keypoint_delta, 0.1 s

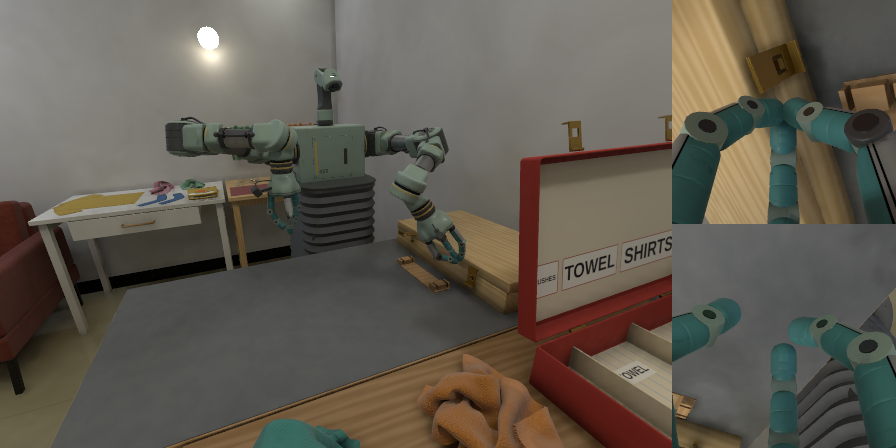R -150 295 824, 0 100 0, -35 0 94, 26, tips 0 -39 147, 11 6 147, -11 6 147. L 311 379 749, 57 82 -7, -75 49 -45, 0, tips 0 8 145, 6 -5 146, -7 -5 146. Base. Camera 484, -1 34 94, 100 3 0

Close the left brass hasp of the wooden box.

R500500500498500504502500496t500500500i500500500m501500500 L493489519498501508498501507t500498499i496501498m504501498 B500500500
